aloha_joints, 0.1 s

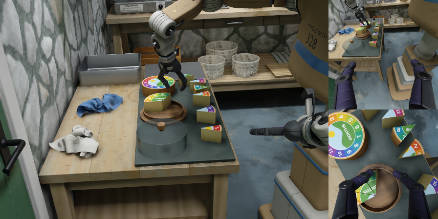R joints 95 28 -128 55 -80 15 -25, 421 -456 109, -21 -27 -94, -77 64 -1, 45, tips 0 -31 146, 0 30 147. L joints 40 63 -36 124 -62 26 141, 290 159 247, -7 -86 -51, -99 11 -4, 126, tips 0 75 146, 0 -74 147. Torso joints 554. Base. Camera 701 813 707, -16 -87 -47, -98 20 -4
[0.695, 1.096, -0.625, 2.161, -1.083, 0.455, 2.455, 1.00, 0.000, 0.075, 0.146, 0.000, -0.074, 0.147, 1.658, 0.485, -2.241, 0.958, -1.399, 0.267, -0.433, 0.36, 0.000, -0.031, 0.146, 0.000, 0.030, 0.147, 0.554, 0.000, 0.000, 0.000]

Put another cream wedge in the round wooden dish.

[0.693, 1.095, -0.626, 2.160, -1.083, 0.453, 2.451, 1.00, 0.000, 0.075, 0.146, 0.000, -0.074, 0.147, 1.703, 0.629, -2.223, 1.159, -1.383, 0.292, -0.111, 0.37, 0.000, -0.032, 0.146, 0.000, 0.030, 0.146, 0.556, 0.000, 0.000, 0.000]
